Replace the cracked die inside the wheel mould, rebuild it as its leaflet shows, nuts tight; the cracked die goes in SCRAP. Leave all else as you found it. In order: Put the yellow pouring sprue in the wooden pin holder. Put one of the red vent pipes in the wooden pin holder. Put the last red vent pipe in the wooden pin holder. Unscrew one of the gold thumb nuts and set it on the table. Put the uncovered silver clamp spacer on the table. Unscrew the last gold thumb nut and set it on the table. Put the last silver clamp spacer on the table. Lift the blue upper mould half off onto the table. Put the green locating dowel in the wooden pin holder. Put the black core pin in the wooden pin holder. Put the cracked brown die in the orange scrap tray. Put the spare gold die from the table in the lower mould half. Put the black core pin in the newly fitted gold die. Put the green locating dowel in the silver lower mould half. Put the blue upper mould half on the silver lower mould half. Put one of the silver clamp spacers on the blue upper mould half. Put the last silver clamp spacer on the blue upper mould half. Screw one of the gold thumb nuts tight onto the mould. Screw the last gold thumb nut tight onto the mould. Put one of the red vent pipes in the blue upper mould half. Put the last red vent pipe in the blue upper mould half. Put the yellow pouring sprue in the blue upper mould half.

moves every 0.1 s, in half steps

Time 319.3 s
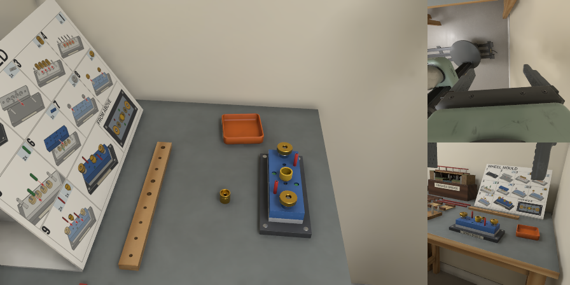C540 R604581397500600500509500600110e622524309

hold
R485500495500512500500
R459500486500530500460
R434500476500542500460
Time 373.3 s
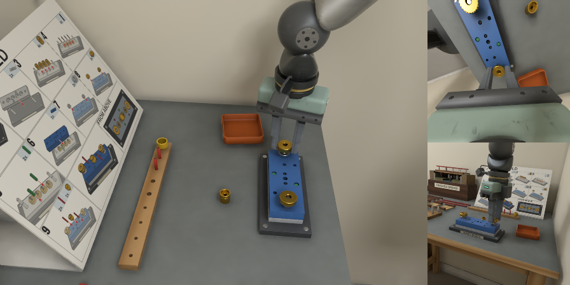C540 R533620386500600500407500536027e601502376

R499498499500386500500e528526542
R500500500500386500500
R500500500499386499500
R501500499499394499500
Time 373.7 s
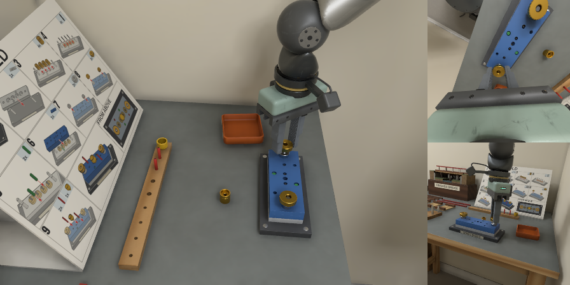C540 R533620386500600500418500442027e606508385

R500500500499436501500
R500500500499478501500
R499500499500496500500
R500500500
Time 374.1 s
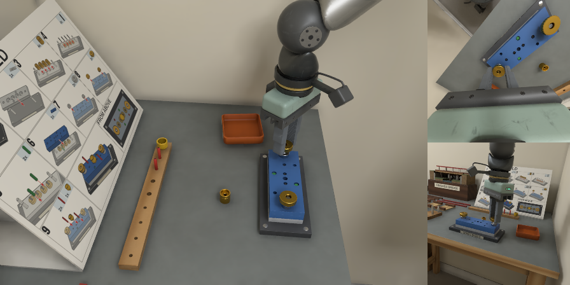C540 R533620386500600500431500428027e608511387

R501498499
R500490500
R501482504500508500500
R506486533500548500500
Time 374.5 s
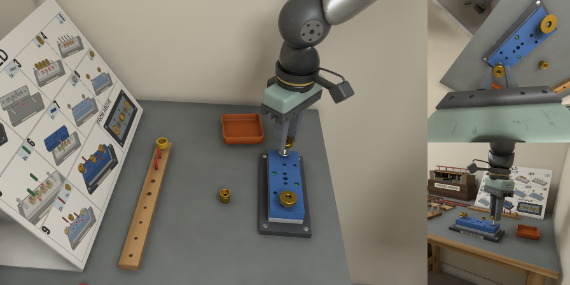C540 R533618386500600500429500430027e609509387

R511498561500590500500e503492494
R512528571500608500500
R513556567500610500500
R508568544500610500500
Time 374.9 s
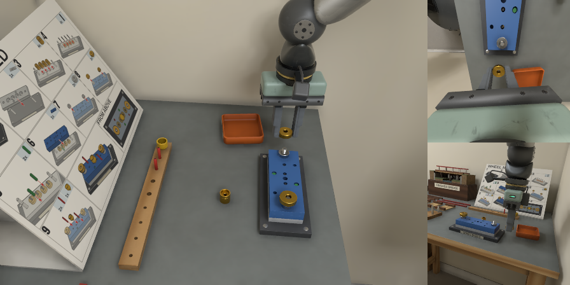C540 R535624400500600499400500498027e606510387

R503564521501602499500
R501542507501562499500
R501518501501520501500
R503506500
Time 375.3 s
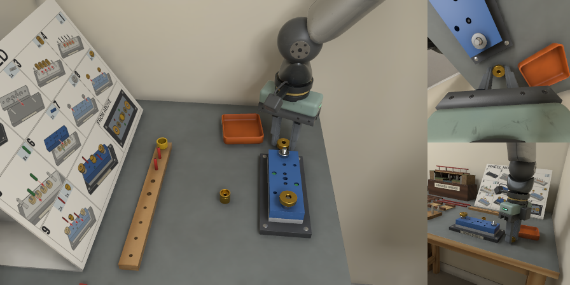C540 R536634403499600500411499546027e600513386

R499502499500500500500
hold
hold
R500500500500500500510
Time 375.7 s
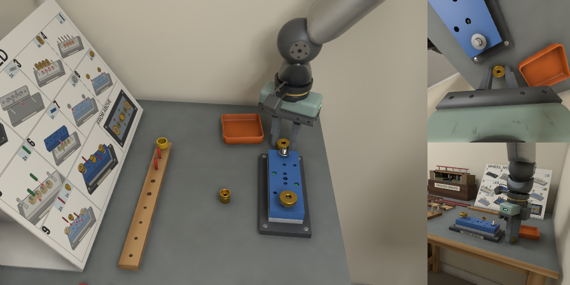C540 R536634403500600500411500546030e600513386

hold
hold
hold
R500496500
R500478500
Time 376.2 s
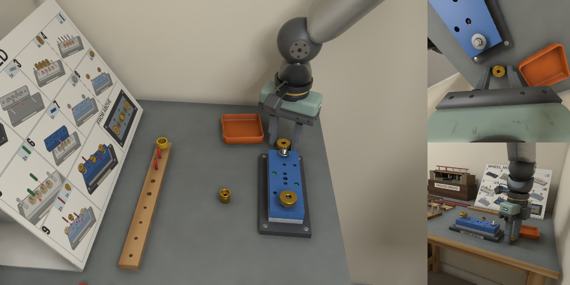C540 R536633403500600500411500546037e600513386

R500458497500508500500
R499442490500548500500e511464471
R495436477500590500493
R490444452500608500500
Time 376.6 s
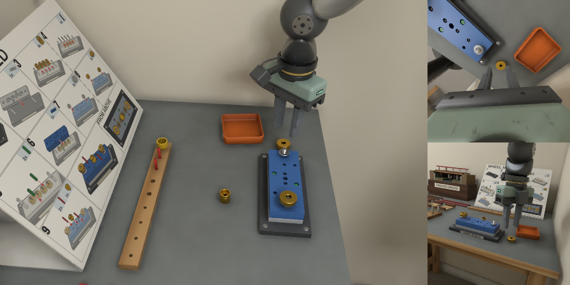C540 R535620399499600500441499581030e602505379

R487462430500610500500
R487490433500612500500
R489514447499606499500
R494518470497564500500
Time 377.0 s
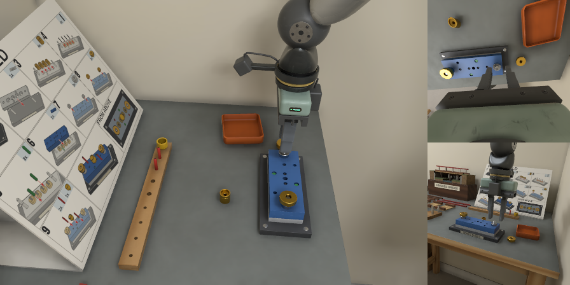C540 R533618387500600500510500599030e594497364

R499512493500522500500
hold
R500502500
hold
hold
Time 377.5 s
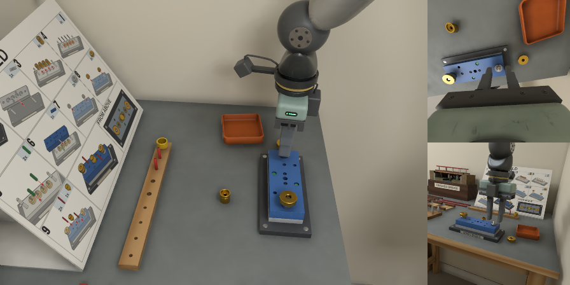C540 R533620386500600500520499598030e593497364

R500496500
R501496499
R501514499
R500532500
